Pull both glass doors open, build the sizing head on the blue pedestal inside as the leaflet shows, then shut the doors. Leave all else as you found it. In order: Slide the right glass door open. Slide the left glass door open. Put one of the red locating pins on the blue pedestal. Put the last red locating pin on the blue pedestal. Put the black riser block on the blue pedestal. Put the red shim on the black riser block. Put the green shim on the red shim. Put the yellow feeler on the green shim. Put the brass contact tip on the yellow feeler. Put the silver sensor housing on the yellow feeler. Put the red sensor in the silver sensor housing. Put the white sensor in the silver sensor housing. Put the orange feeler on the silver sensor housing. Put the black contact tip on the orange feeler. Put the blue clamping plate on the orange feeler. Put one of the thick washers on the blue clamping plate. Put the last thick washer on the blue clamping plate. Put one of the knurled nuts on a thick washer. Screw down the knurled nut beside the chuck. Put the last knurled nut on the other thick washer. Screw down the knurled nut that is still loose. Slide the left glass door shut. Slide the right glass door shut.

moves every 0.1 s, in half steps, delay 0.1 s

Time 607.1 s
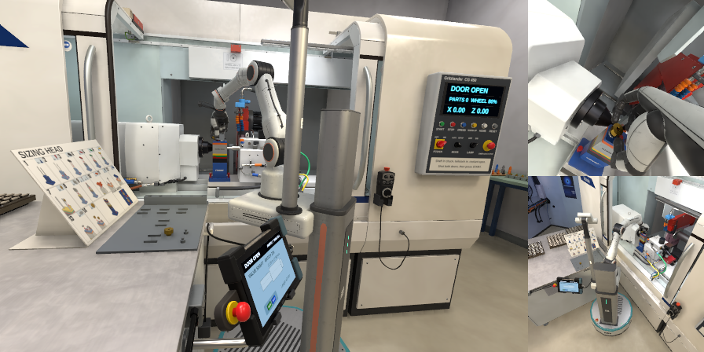C512 R425531658495600502483497599011t510542654i538586657m509563599r486559588l470558579e495452540

Rt505509499i496492498
Rt506509498i494492497
Rt506505499
Rt507504499i496495498
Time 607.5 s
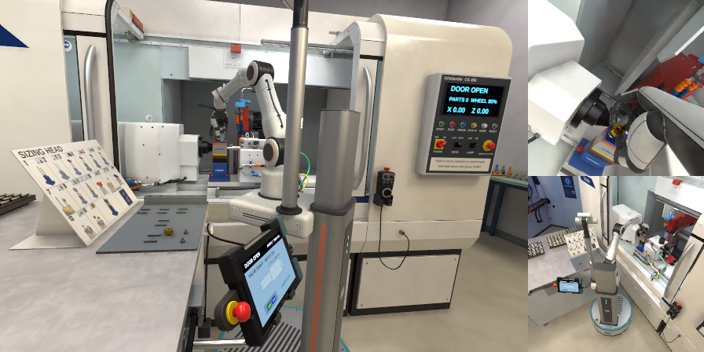C512 R425531658495600502483497599001t509549654i539580656m509563599r486559588l470558579e495452540

Rt508503498i496496497
Rt509503498i495496497
Rt509504497i493496497
Rt510504497i494496497
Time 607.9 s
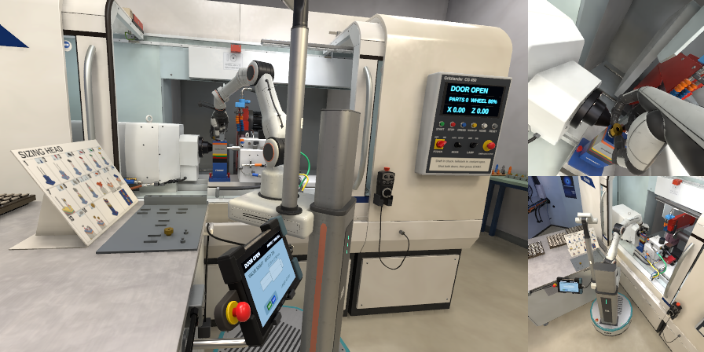C512 R425531658495600502483497599005t513547655i536582657m509563599r486559588l470558579e495452540

Rt509505497i494495497
Rt509506497i496495497
Ri497494497
Rt503498500i498502500
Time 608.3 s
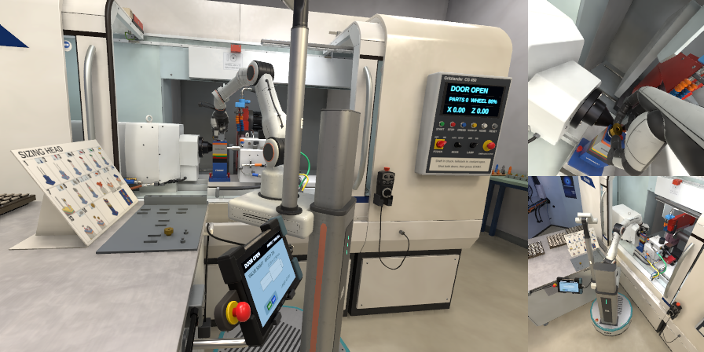C512 R425531658495600502483497599010t520543655i527585657m509563599r486559588l470558579e495452540

Rt501496500i499505500
Rt500496500i501505500
Rt495498500i506502500
Rt489502500i511498500
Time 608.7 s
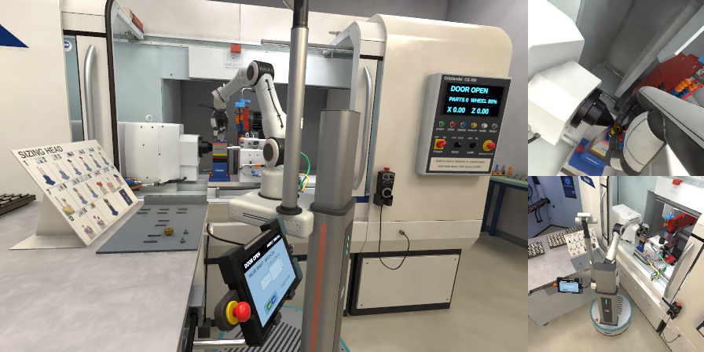C512 R425531658495600502483497599015t523540655i525589657m509563599r486559588l470558579e495452540

Rt486505500i513495500
Rt489507499i510493499
Rt496507499i503493499
Rt502508499i497492499
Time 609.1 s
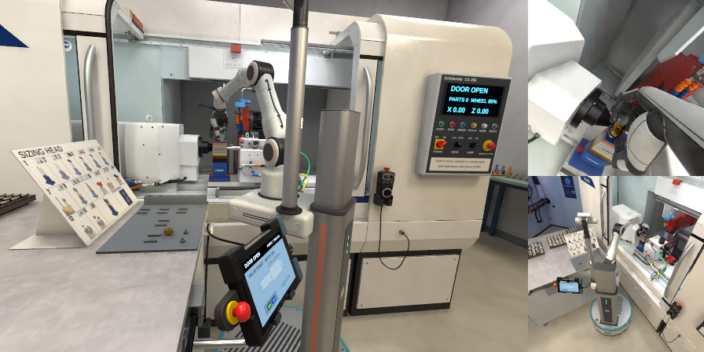C512 R425531658495600502483497599009t508544655i540585657m509563599r486559588l470558579e495452540

Rt506509499i494492498
Rt507506499
hold
Rt508504498i496495497
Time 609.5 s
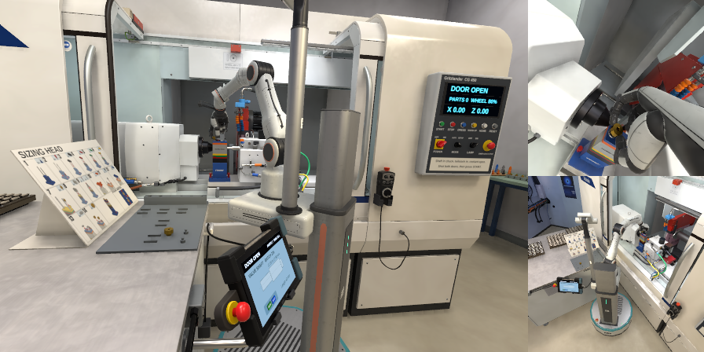C512 R425531658495600502483497599002t509549655i538580657m509563599r486559588l470558579e495452540

Rt508504498i495496497
Rt509504498i494496497
Rt509504497i493496496
Rt510505497i494495497
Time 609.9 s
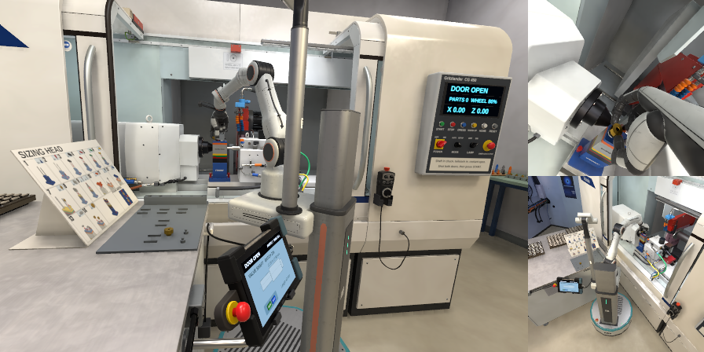C512 R425531658495600502483497599006t514546655i534583657m509563599r486559588l470558579e495452540

Rt509506497i495494497
Rt508507497i497494497
Rt503499500i497501500
Rt501496500i499504500
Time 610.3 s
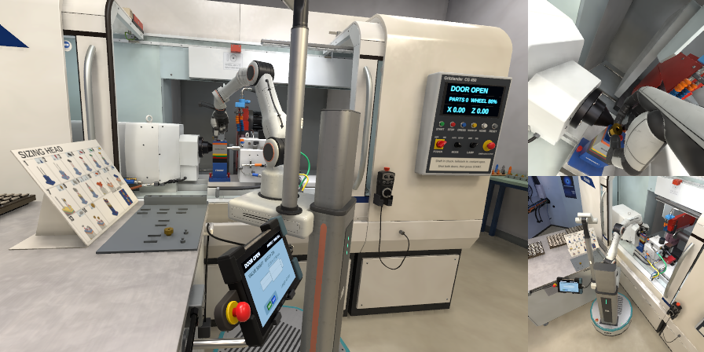C512 R425531658495600502483497599010t522543655i526585657m509563599r486559588l470558579e495452540

Rt500495500i500505500
R501498497t497497499i503503499
Rt491500500i508500500
Rt487504500i513496500
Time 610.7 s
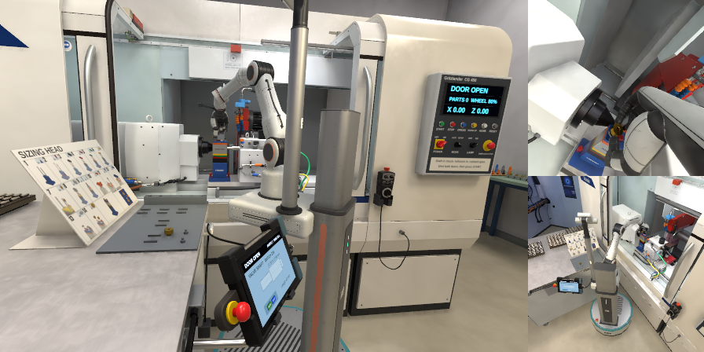C512 R425531658495600502483497599016t522539655i526590657m509563599r486559588l470558579e495452540

Rt487507500i512494500
Rt493507499i506493499
Rt501508499i500493499
Rt506509499i496492498
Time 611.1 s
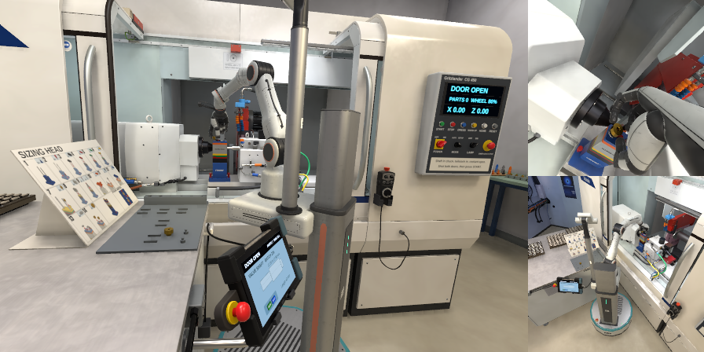C512 R425531658495600502483497599007t507545654i541584656m509563599r486559588l470558579e495452540

Rt506508499i495492498
Rt506505499i495494498
Rt506504498i495495497
Rt508503498i495496497
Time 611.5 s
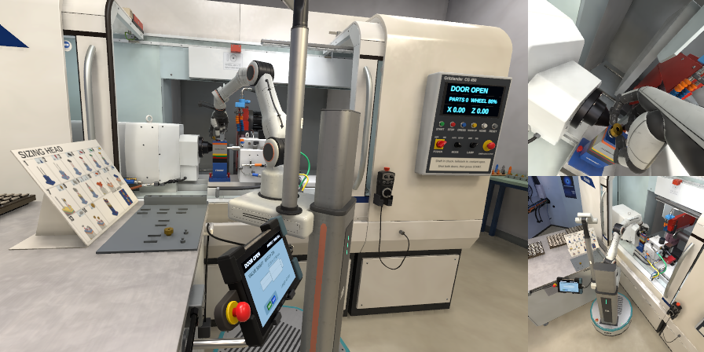C512 R425531658495600502483497599001t509549655i538580657m509563599r486559588l470558579e495452540

Rt509503498i494496497
Rt510504498i494496497
Rt510505497i494495496
Rt510506497i495495497
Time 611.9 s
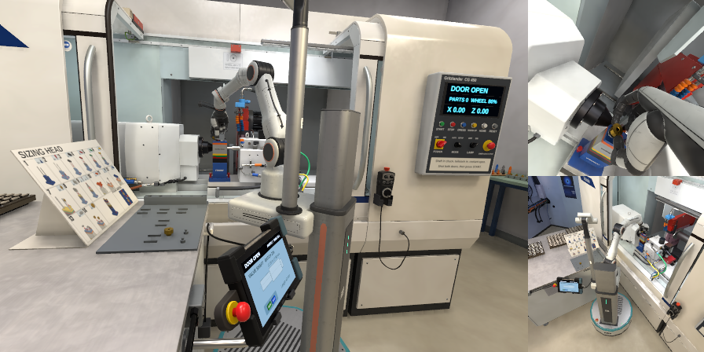C512 R425531658495600502483497599006t513546655i533583657m509563599r486559588l470558579e495452540

Rt509506497i496494497
hold
Rt502498500i499502500
Rt500495500i500505500
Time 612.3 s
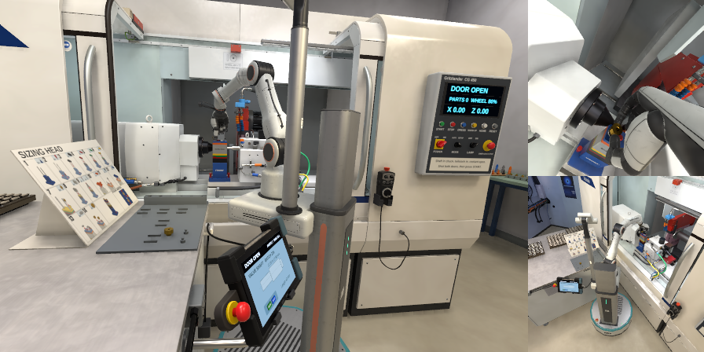C512 R425531658495600502483497599010t523543655i526585657m509563599r486559588l470558579e495452540

Rt498496500i501505500
R501498497t493498500i506502500
Rt488503500i511497500
Rt486506500i513494500
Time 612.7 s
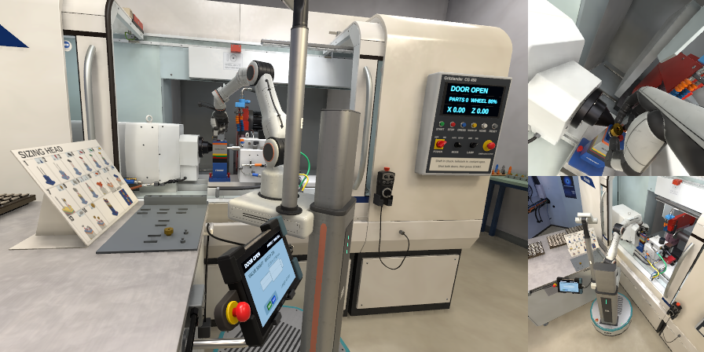C512 R425531658495600502483497599017t520539655i528590657m509563599r486559588l470558579e495452540

Rt491507499i509493499
Rt498507499i503493499
Rt504508499i497492498
Rt506509499i494492498
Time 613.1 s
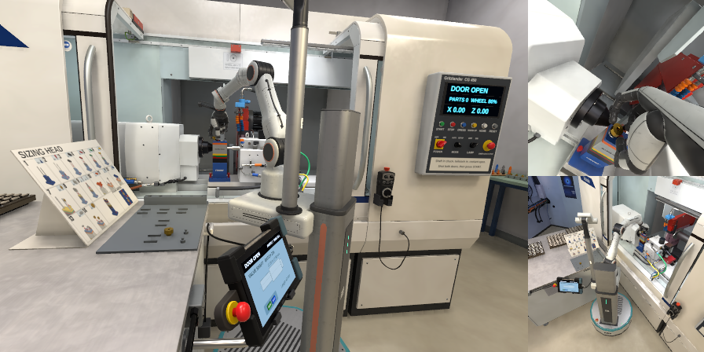C512 R425531658495600502483497599007t507545654i541583656m509563599r486559588l470558579e495452540

Rt506505499
Rt507504499i496495498
Rt507503498i495496497
Rt508503498i494496497
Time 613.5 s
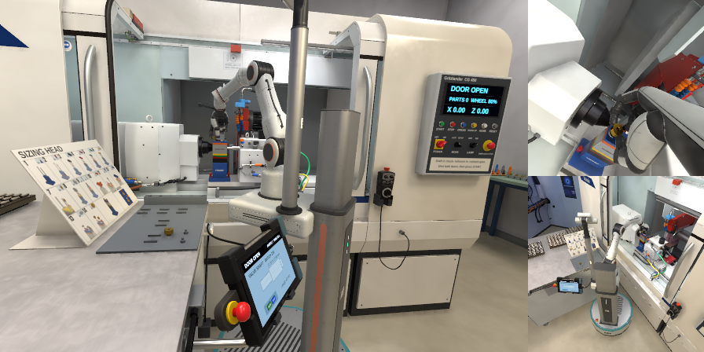C512 R425531658495600502483497599002t510549655i538580657m509563599r486559588l470558579e495452540

Rt509504497i494496496
Rt510504497i494496496
Rt510505497i495495497
Rt509506497i495494497
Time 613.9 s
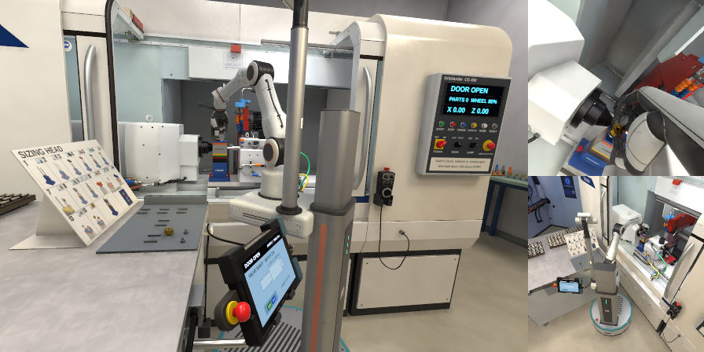C512 R425531658495600502483497599007t515545655i532584657m509563599r486559588l470558579e495452540

Rt507507497
Rt503499500i498501500
Rt501496500i500504500
Rt500496500i500505500
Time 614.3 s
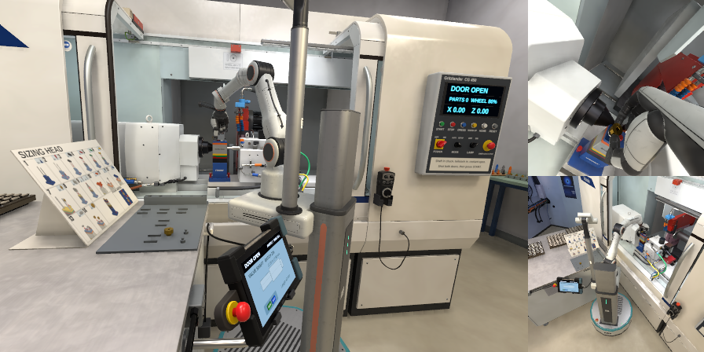C512 R425531658495600502483497599011t522542655i525586657m509563599r486559588l470558579e495452540

Rt496497500i504503500
Rt490501500i510499500
Rt486505500i513495500
Rt488507500i512493500
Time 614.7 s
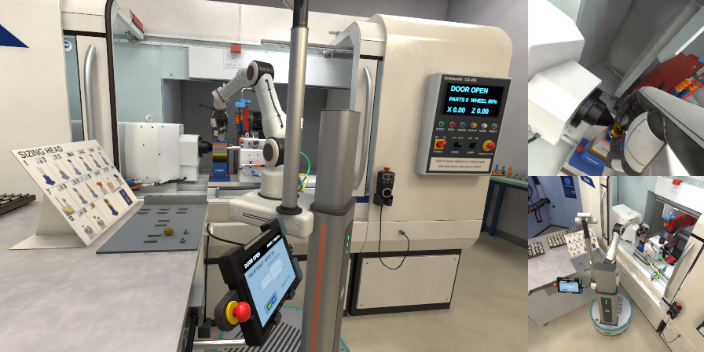C512 R425531658495600502483497599016t518539655i530590657m509563599r486559588l470558579e495452540

Rt495507499i505493499
Rt502508499i499493499
Rt506509498i494492497
Rt507506499i495493498
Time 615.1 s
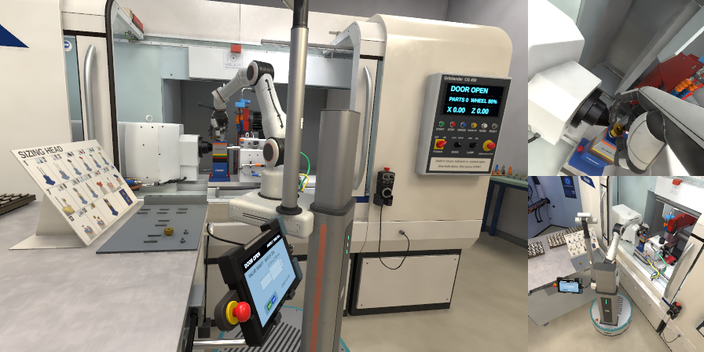C512 R425531658495600502483497599003t508548654i540581656m509563599r486559588l470558579e495452540

Ri496495498
Rt507504498i496495497
Rt508503498i495496497
Rt509503498i494496497
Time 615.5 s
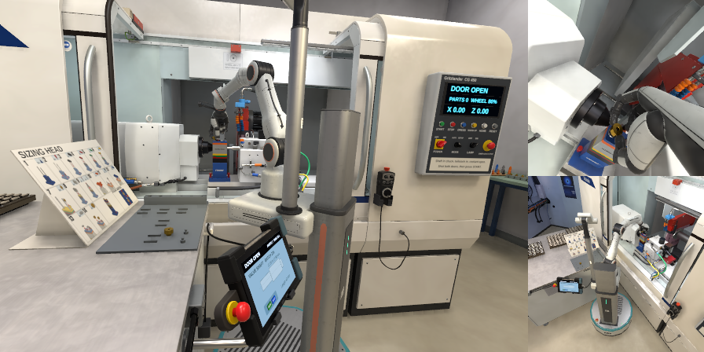C512 R425531658495600502483497599002t511548655i538580657m509563599r486559588l470558579e495452540

Rt509504498i493496497
Rt510505498i494496497
Rt509506497i495495497
Rt508506497i496494497
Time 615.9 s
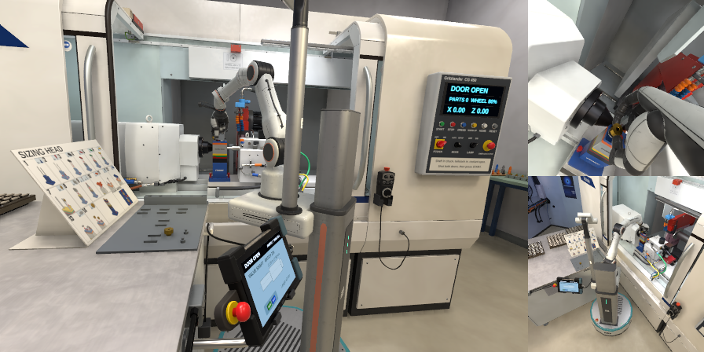C512 R425531658495600502483497599008t516545655i531584657m509563599r486559588l470558579e495452540

Rt504499499i497501499
Rt502497500i499503500
Rt501495500i500505500
Rt498497500i502503500
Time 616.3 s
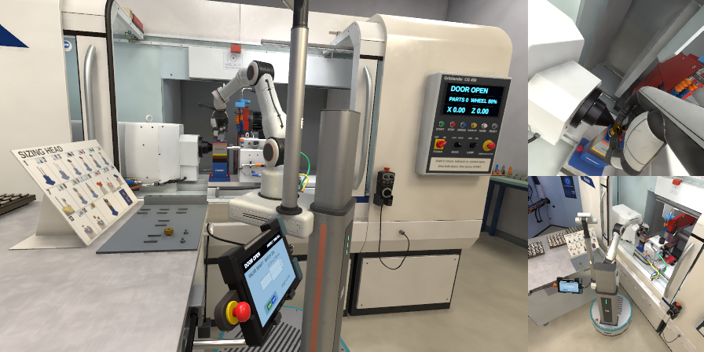C512 R425531658495600502483497599012t523542655i525587657m509563599r486559588l470558579e495452540

Rt492499500i507500500
Rt487504500i512496500
Rt486506500i513494500
Rt492507499i508494499
